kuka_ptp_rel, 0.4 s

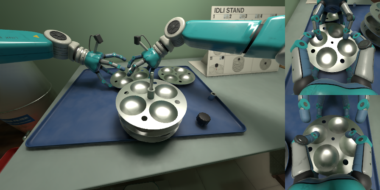R joints 55 23 -51 63 92 -60 76, 536 -19 40, 1 69 -72, 70 -52 -49, 85, tips 0 -49 123, 49 0 123, 0 49 123, -49 0 123. L joints 54 31 -58 60 -57 55 -127, 538 55 53, -2 -86 -52, -71 -35 60, 114, tips 0 64 123, 63 0 123, 0 -64 123, -64 0 123. Torso joints 487. Base. Head -6 42. Camera 159 -9 257, 74 -8 -67, -10 -99 0

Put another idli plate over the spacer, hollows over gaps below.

R: PTP_REL {A1 1.84, A2 1.50, A3 -1.15, A4 2.86, A5 -1.86, A6 -1.58, A7 4.44}
L: PTP_REL {A1 2.01, A2 2.67, A3 -1.95, A4 4.40, A5 -2.10, A6 -1.14, A7 5.10}
L: GRIP(114.2)
L: SET_middle({middle_x 0.0, middle_y 0.4, middle_z -1.0})
